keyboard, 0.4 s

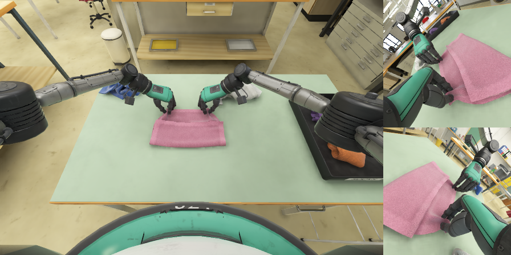R 66 553 445, -8 100 0, -100 -8 0, 6, tips 15 31 125, 21 52 126, 4 52 126, -13 47 122, -28 51 110. L -105 553 445, 9 100 0, -100 9 -1, 4, tips 14 -32 126, 22 -52 126, 4 -51 126, -13 -48 121, -28 -52 110. Base. Head 0 54. Camera 1371, 0 84 54, 100 0 0

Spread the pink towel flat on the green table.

R> a1 x6 thumb 4 29 -14 index -2 -15 -7 middle 1 -8 -5 L> d1 x4 thumb 5 -39 -22 index -3 22 -11 middle 1 10 -6 little 0 1 0
